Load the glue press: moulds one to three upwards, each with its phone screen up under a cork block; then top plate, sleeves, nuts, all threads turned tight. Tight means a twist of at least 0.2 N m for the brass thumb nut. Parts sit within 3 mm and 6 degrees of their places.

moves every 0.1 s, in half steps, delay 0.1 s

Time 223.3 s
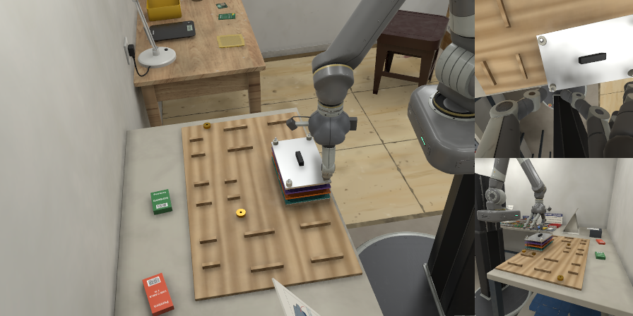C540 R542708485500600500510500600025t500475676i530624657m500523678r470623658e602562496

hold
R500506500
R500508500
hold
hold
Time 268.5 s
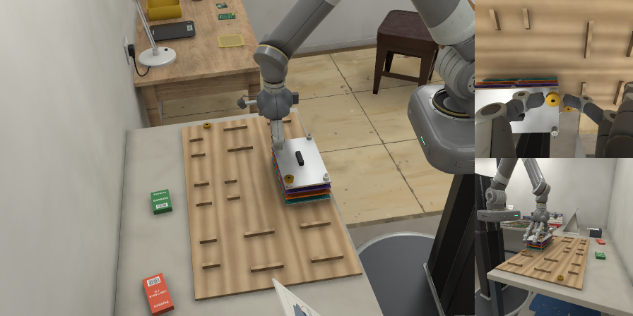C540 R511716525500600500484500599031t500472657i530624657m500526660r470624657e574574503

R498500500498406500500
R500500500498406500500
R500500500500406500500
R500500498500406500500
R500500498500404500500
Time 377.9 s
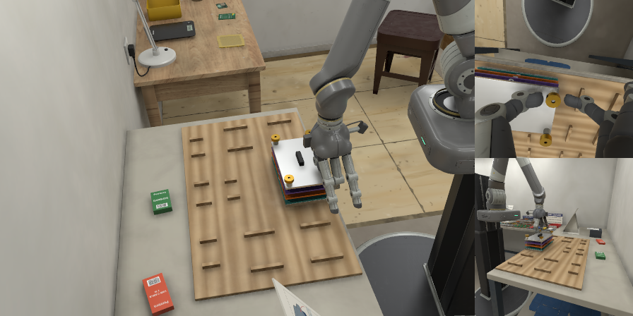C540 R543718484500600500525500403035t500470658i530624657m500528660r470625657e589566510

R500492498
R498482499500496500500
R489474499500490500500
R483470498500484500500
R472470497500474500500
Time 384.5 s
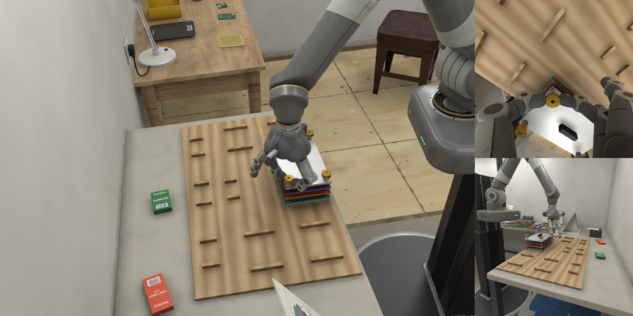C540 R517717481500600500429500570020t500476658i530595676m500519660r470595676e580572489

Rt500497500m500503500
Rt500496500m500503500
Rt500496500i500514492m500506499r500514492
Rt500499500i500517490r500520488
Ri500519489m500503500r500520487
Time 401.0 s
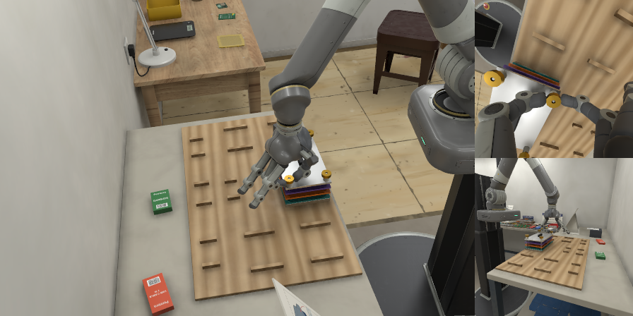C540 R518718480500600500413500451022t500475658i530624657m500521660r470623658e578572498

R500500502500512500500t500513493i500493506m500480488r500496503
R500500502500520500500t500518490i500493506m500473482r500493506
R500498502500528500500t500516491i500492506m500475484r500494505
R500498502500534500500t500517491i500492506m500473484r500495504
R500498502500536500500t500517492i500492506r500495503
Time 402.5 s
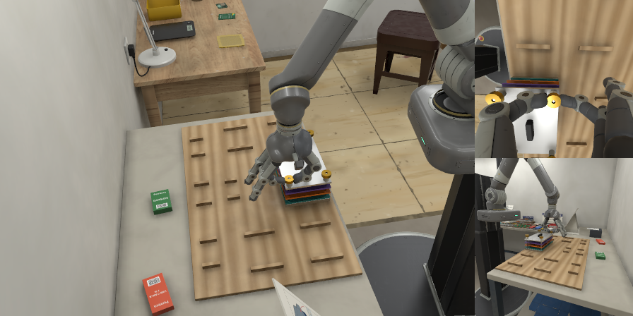C540 R518718481500600500401500489017t500478657i530599675m500519659r470603673e578572495

R500498502500530500500
R500498502500528500500r500500499
R500498502500518500500r500498501
Rr500496502
Rr500495503
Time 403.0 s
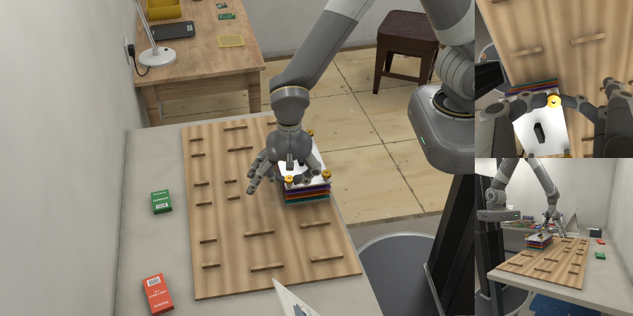C540 R518718481500600500401500511017t500478657i530599675m500519659r470602673e579572493

hold
hold
R500498502498512500500
R500498502498524500500
R500498502500528500500
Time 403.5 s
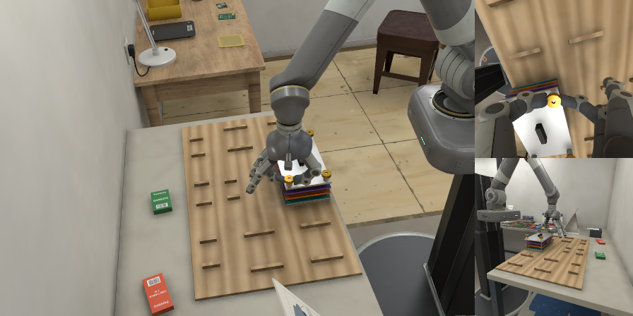C540 R518718481500600500401500517017t500478657i530599675m500519659r470598676e579572493

R500498502500528500500
R500498502500518500500
hold
hold
hold
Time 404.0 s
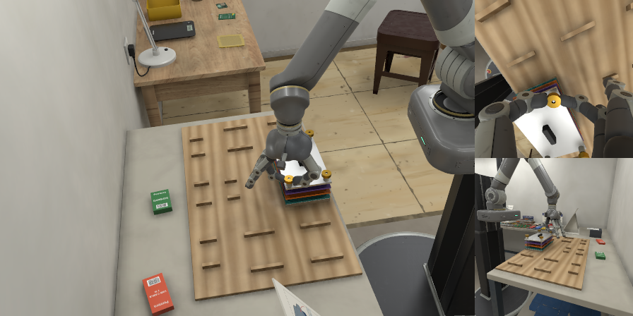C540 R518718481500600500405500532017t500478657i530599675m500519659r470598676e579572491

hold
R500498502500512500500
R500498502500524500500
R500498502500530500500
R500498502500528500500
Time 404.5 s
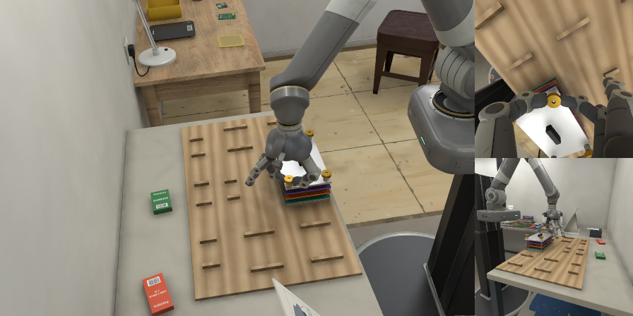C540 R518718481500600500410500543017t500478657i530599675m500519659r470598676e579572491

R500498502500518500500
hold
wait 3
Rt500509496m500485493
Rt500500499m500499500
Rt500499500m500501500
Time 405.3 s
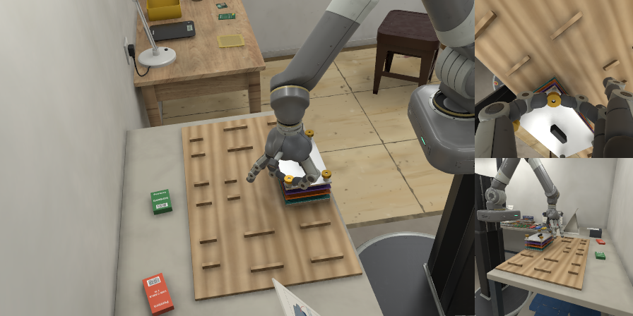C540 R518718481500600501414499551018t500478657i530599675m500519659r470598676e580572490

Rt500498500m500502500
Rt500497499m500503499
Rt500494500i500507496m500506500r500508496
Rt500493500i500514491m500506500r500515491
Rt500496501i500515491r500514491
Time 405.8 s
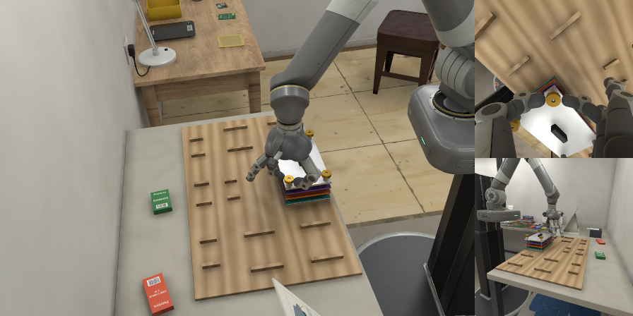C540 R518718481500600501415499552029t500472657i530602673m500525660r470603673e580572490

Ri500514490r500511492
Ri500513490r500511492
Rt500501500r500511491
Ri500506495
Rr500505496
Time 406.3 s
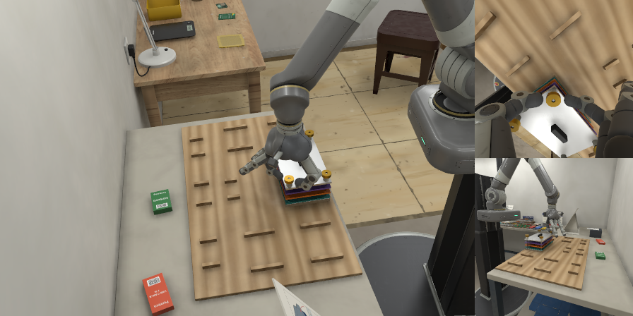C540 R518718481500600501415500552035t500470658i530623659m500528660r470621660e580572490

hold
Ri500501499
R500496500
R500486502
R500474506500494500500
R499466513500486500500i500502498
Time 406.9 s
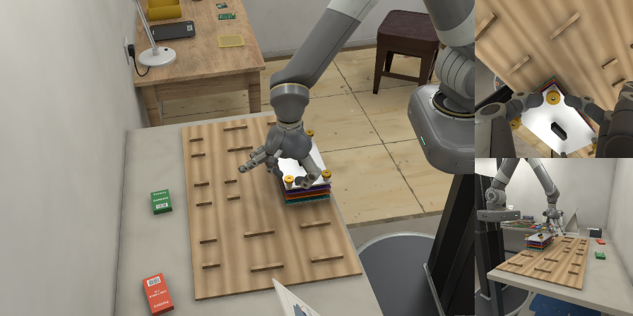C540 R518716481500600501414500552034t500470658i530623658m500528660r470625657e581571490

R497464521500476498500
R494464533500466498500
R492468541500458500500
R493474547500450500500
R492482551500446500500
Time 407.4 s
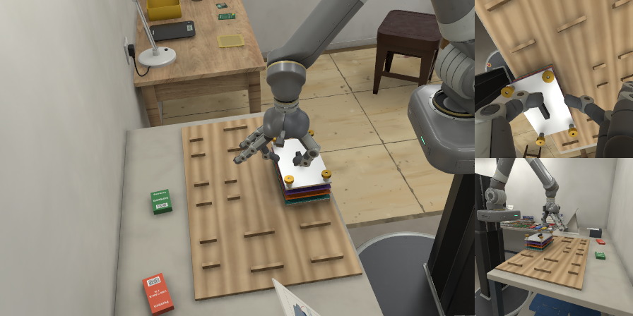C540 R516706490500600500403500523034t500470658i530623659m500528660r470625657e586568496

R491488554500444500500
R491492554500444498500
R493494553500444498500
R491498554500444500500
R491500554500444500500
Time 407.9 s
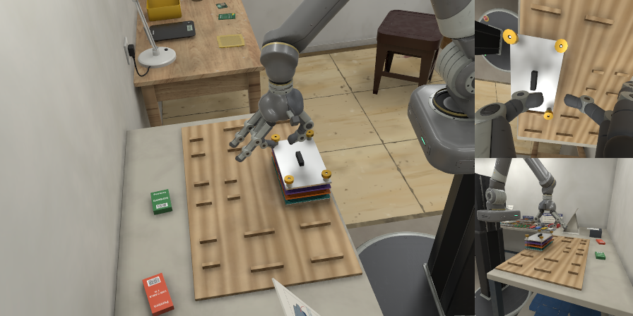C540 R514703504500600500405500469034t500470658i530623659m500528660r470625657e586567505

R493502553500444500500
R492506551500444500500
R491508548500448502500
R492510543502454501500
R495510536502462500500
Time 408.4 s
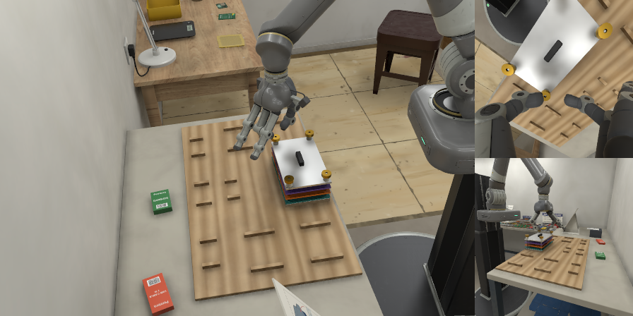C540 R512705518500600500433500426034t500470658i530623659m500528660r470625657e584568512

R497510528500470500500
R497512519500480500500
R499514511500488500500
R499514504
R500512502
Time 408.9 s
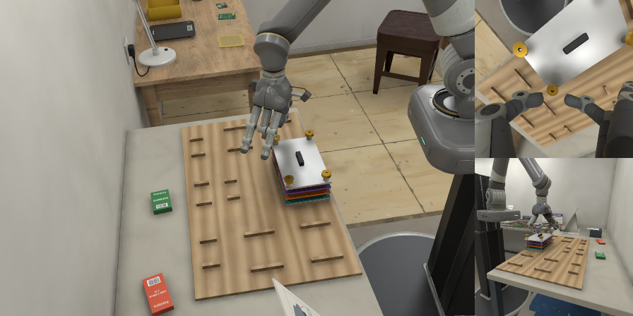C540 R511708524500600500451500413034t500470658i530623659m500528660r470625657e581570517

R500508502
hold
hold
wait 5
R500508500t500501500i500502498m500498500
R500518500t500504499i500499501m500494498r500497502
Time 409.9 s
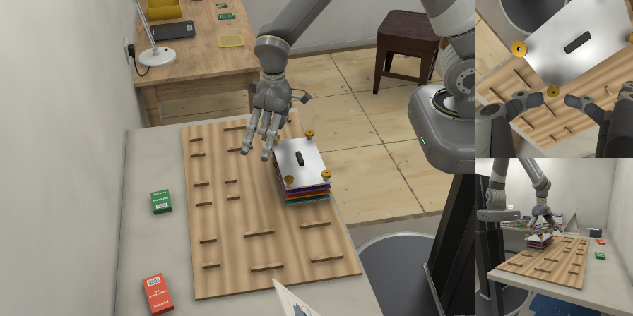C540 R511710525500600500451500413034t500470658i530623659m500528660r470625657e580570517

R502522500t500502499i500502498m500497499r500499500
R502522500t500500501i500503497m500501501r500501499
R500518500t500499501
R500514500m500502501
R500510500i500504496
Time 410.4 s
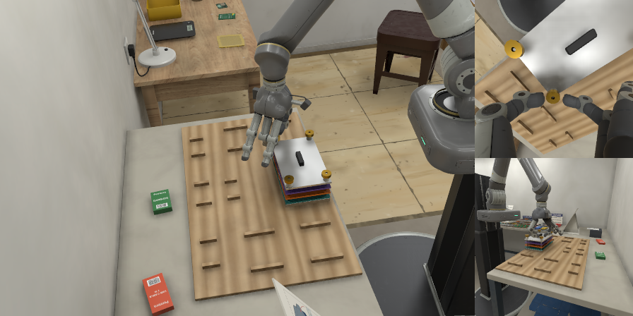C540 R511715524500600500451500413031t500472658i530622659m500526660r470625657e577573518

R500506500
R500504500
R500504500
hold
hold
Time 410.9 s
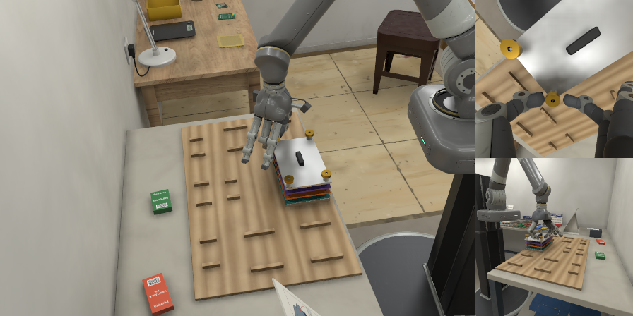C540 R511717524500600500451500413032t500472658i530622659m500527660r470625657e576573518

hold
Rt500505500i500503498m500495500
hold
Rt500505500m500495500
Rt500499500m500495500
R500500500m500495500
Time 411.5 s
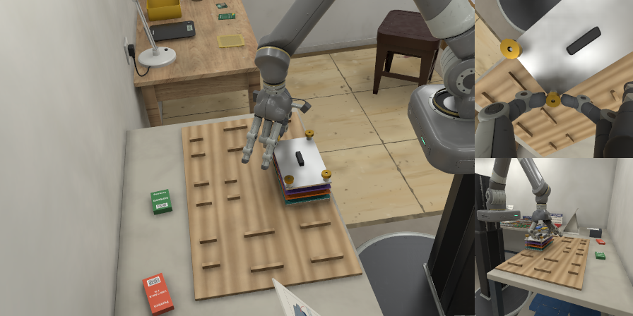C540 R511717525500600500451500413023t500475658i530624657m500522660r470625657e576573518

R500500500500508500500m500499500
R500500500500544500500t500503498i500498502m500495497r500497502
R500500502500580500500t500507496i500493506m500490494r500493506
R499500502500594500500t500510495i500493506m500486492r500493506
R499500502500596500500t500508496i500492506r500492506
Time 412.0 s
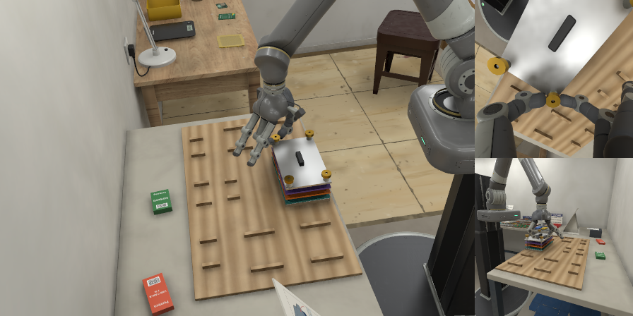C540 R511717524500600500419500441020t500476657i530621660m500519659r470621660e575573515

R500498502500598500500t500509497i500492506m500486494r500492506
R500498502500598500500i500492506r500492506
R500500502500596500500i500492505r500492505
R500500502500596500500i500492505m500485493r500492505
R500500502500596500500i500492505r500492505
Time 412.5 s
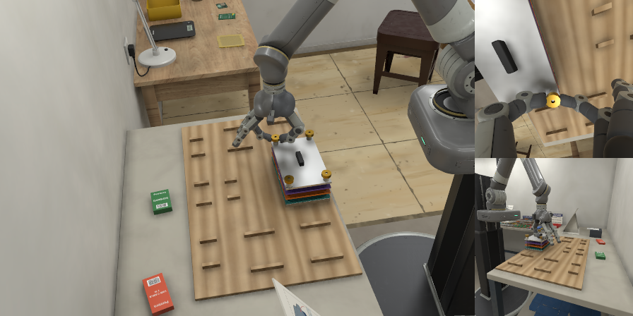C540 R511717525500600500405500530018t500477657i530609669m500518659r470608669e574574508

R502500501500598500500i500492505r500492505
R502500501500596500500i500492504r500492504
R502500501500596500500
R502500500500596500500
R502500500500598500500i500497501r500497501e493512456
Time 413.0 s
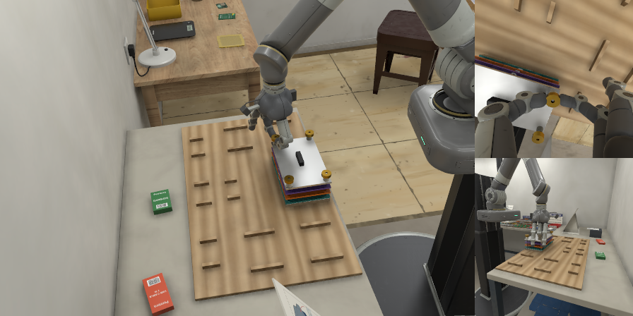C540 R511717525500600500468500595018t500477657i530598675m500518660r470597675e572575499

R502500500500596500500
R502500500500596500500
R502500500500596500500
R502500500500590500500t500507497m500489495
R502500500500556500500t500502499m500496498
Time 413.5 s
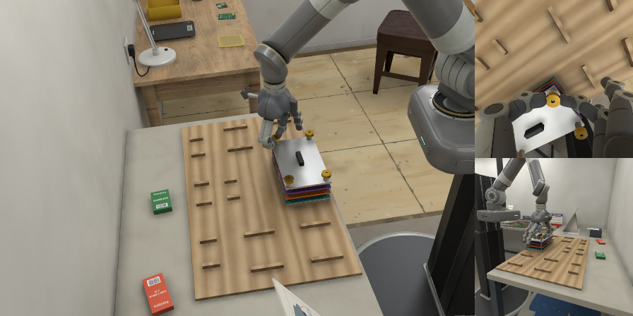C540 R511717525500600500557500582018t500477657i530595676m500518660r470595676e571579488

R502500500500518500500t500499500m500501500
Rt500498500m500502500
Rt500497500m500503500
Rt500496500m500504500
R500500500t500495500i500514493m500506500r500514493
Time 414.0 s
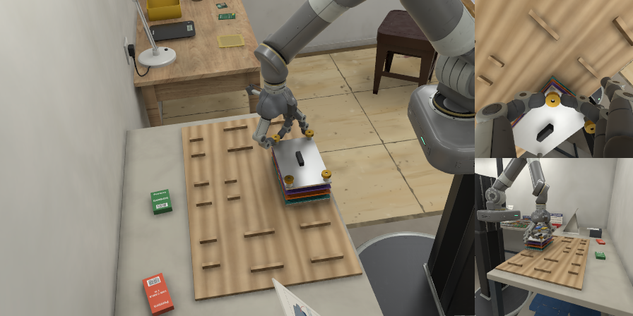C540 R512717525500600500570500571024t500474658i530595676m500521660r470595676e570580484

Rt500498500i500520489m500504500r500520489
Ri500520488r500520488
Ri500515489r500515489
R500500500500498500500i500510492r500511491
R500500500500466500500i500507494
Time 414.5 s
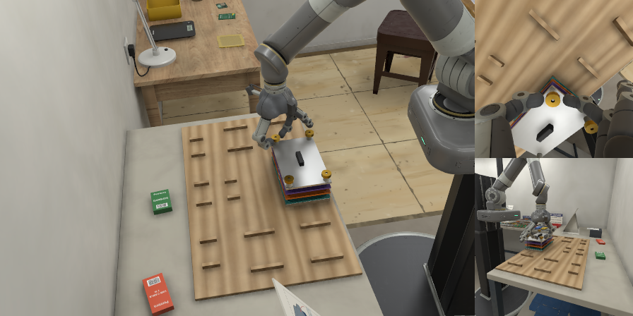C540 R512717525500600500570500572031t500471657i530619662m500526660r470619662e570580484

R498500500500426500500
R499498502500406500500r500502498
R499498502500402500500t500501500i500501499
R500500500500402500500i500501499
R500500498500402500500
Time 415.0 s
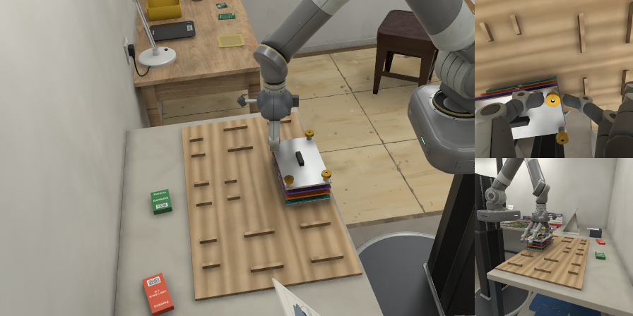C540 R511717525500600500501500600031t500471657i530624657m500526660r470624657e571577492

R500500500500400500500
R498500500500400500500
R500500500500402500500
R500500500500402500500
R500498500500402500500
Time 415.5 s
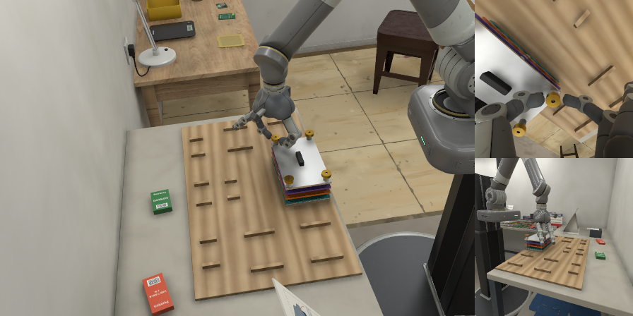C540 R511717525500600501418500558031t500472657i530625657m500526660r470624657e573575502

R500498498500402498500
R500500498500402498500
R500502500498404500500
R502500500498402500500
R502500500500404500500t500502500m500498500
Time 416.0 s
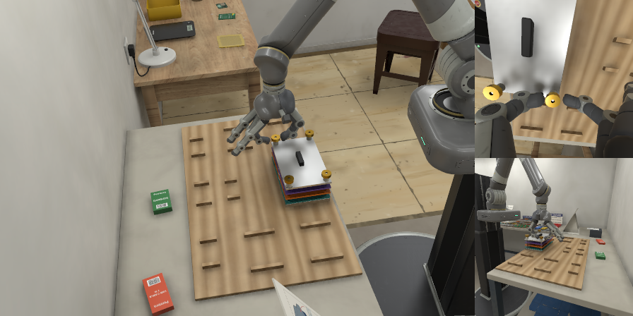C540 R511717525500600500406500467031t500472657i530625657m500526660r470624657e574574511

R500500500500438500500t500505500m500495500
R500500500500478500500
Rm500495500
Rt500498500m500495500
Rt500499500m500498499
R500500500500504500500t500503498i500495504m500493496r500496503
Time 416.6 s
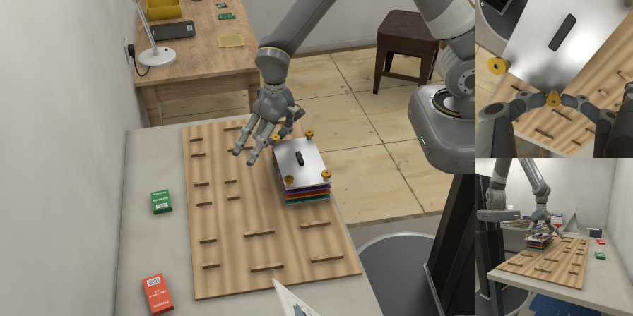C540 R511717525500600500425500434022t500475658i530625657m500521661r470624657e575573516

R500500500500536500500t500508496i500493506m500488493r500494505
R500500500500576500500t500509496i500492506m500486493r500492506
R500498502500594500500t500510496i500492506m500486493r500492506
R500498502500598500500i500492506r500492506
R500498502500598500500i500492505r500492505
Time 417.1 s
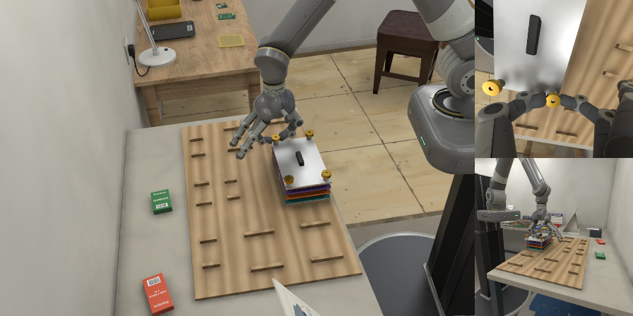C540 R511717525500600500403500476019t500476657i530616664m500519659r470616663e574574512

R500498502500598500500i500492505m500486493r500492505
R500500500500598500500i500492505r500492505
R500500502500598500500i500492505r500494504e494506460
R500498502500598500500i500492505r500494504
R500498500500598500500i500491504r500493504
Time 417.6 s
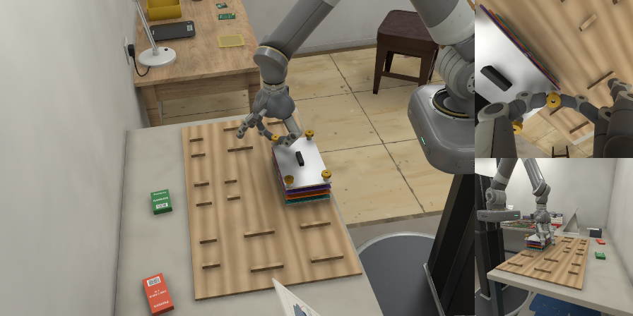C540 R511718525500600500425500566019t500477657i530604672m500519659r470605671e573575503

R502500500500598500500i500494503r500493504
R502500501500600500500i500496502r500493503
R502500500502598500500
R502500500502598500500
R502500500500598500500
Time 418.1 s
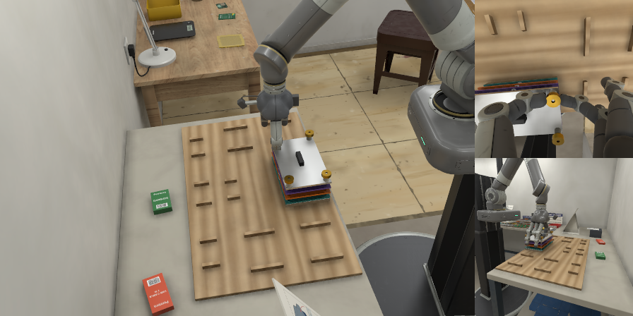C540 R511718525500600500510500600019t500477657i530595676m500519659r470595676e571577492

R502498500500596500500t500508497m500488495
R500498500500564500500t500503499m500495498
R500500500500524500500t500499500m500501500
Rt500498500m500501500
Rt500497499m500502499
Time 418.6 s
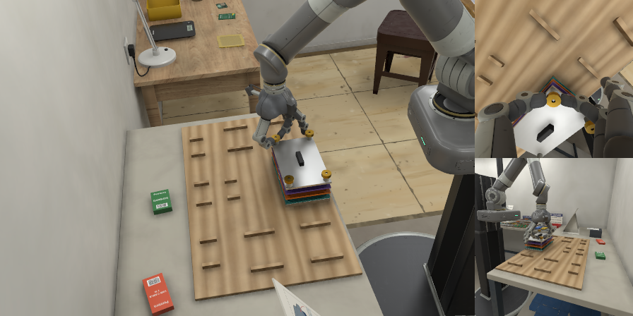C540 R511717525500600500570500571021t500476658i530595676m500520660r470594676e570580484

Rt500496500m500503500
Rt500496500i500502499m500504500r500502499
Rt500498500i500504498r500504498
Ri500516491r500514493
Ri500517490m500501500r500517491
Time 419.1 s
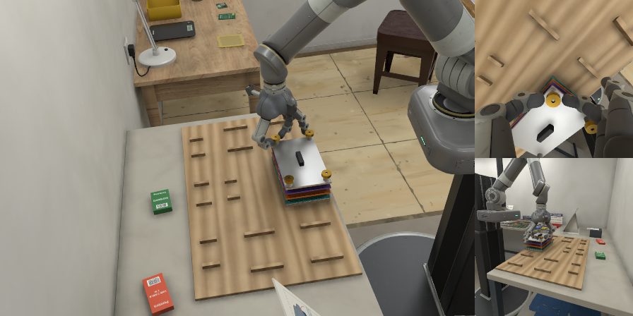C540 R511718525500600500570500572030t500472657i530596676m500524660r470596675e570580484

Rt500500501i500516490m500501500r500520488
R500500500500474500500i500514490r500516488
R500500502500430500500i500511491r500511491
R500498502500404500500i500508493r500507494
R498498500500396500500
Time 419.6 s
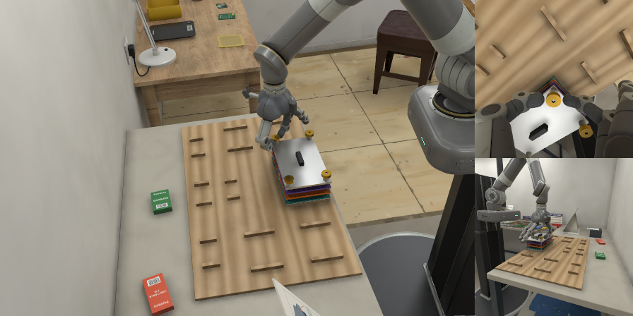C540 R512718525500600500550500587031t500471658i530620661m500526660r470621660e570579487

R498500500500396500500
R498500500498398500500
R500500500498398500500
R500498500500398500500i500501500
R500500498500398500500
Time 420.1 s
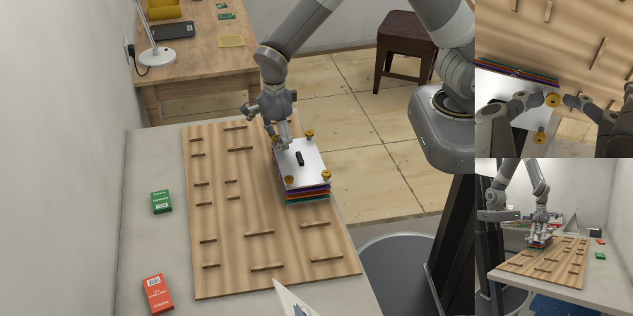C540 R511718525500600500454500589031t500471658i530624657m500526660r470625657e572575499

R498500499500398500500
R500498500500398500500
R502498500500398500500
R502500500500398500500
R500502500500398498500
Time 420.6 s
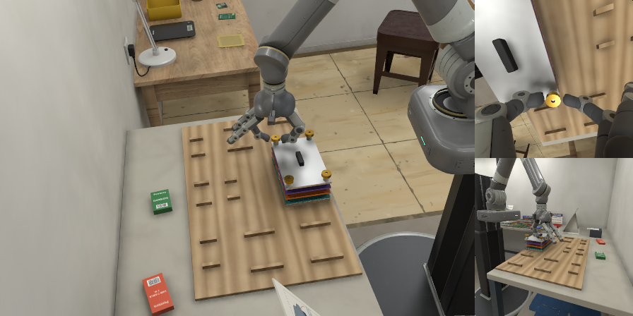C540 R511717525500600500400500509031t500471658i530625657m500526660r470625657e574574508

R500500500500398498500
R500500500500398500500t500501500m500499500
R501500498500426500500t500505500m500495500
R500500500500470500500
Rt500504500m500495500
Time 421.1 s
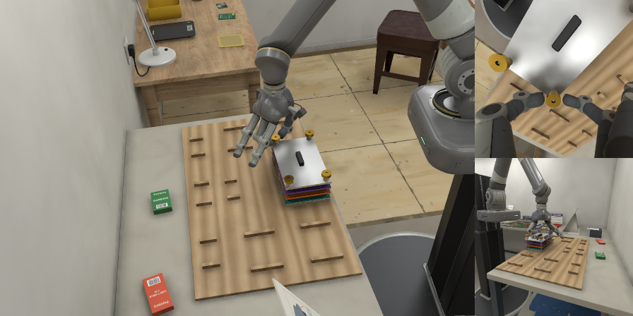C540 R511717525500600500432500427029t500473658i530625657m500525660r470625657e575574516

R500500500t500499500m500495500
Rm500498500
Rt500506496i500498502m500489494r500497503
R500500500500530500500t500514493i500494505m500479488r500493506
R500500502500572500500t500518490i500492507m500473482r500493506
R500498502500596500500i500492506m500474483r500492506
